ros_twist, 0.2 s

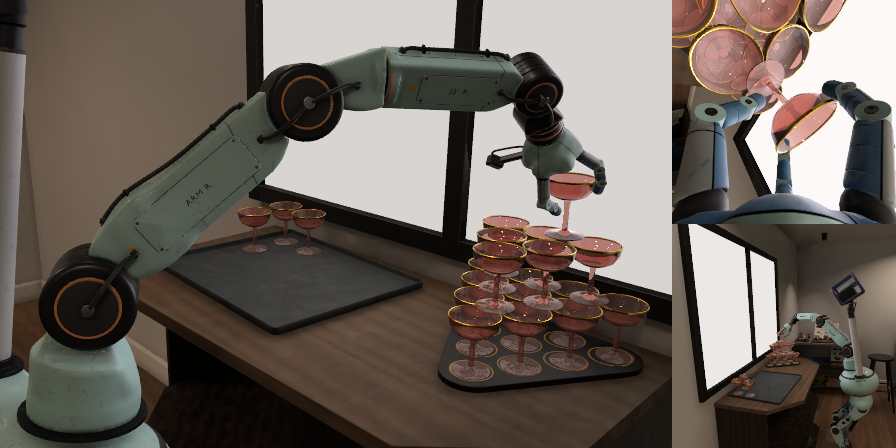R 690 -279 314, 64 4 -77, 76 5 64, 79, tips 0 -32 147, 50 26 148, -47 27 148. Base. Camera -383 -818 581, 67 69 -28, 72 -70 2

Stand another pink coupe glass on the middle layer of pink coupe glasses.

twist: {linear: {x: 0.014, y: 0.000, z: -0.038}, angular: {x: 0.00, y: 0.00, z: 0.00}}
gripper: {position: 0.064}
thumb: {thumb_x: 0.000, thumb_y: 0.000, thumb_z: 0.000}
index: {index_x: 0.000, index_y: 0.000, index_z: 0.000}
middle: {middle_x: 0.000, middle_y: 0.000, middle_z: 0.000}
cmd_vel: {linear: {x: 0.000, y: 0.000}, angular: {z: 0.00}}
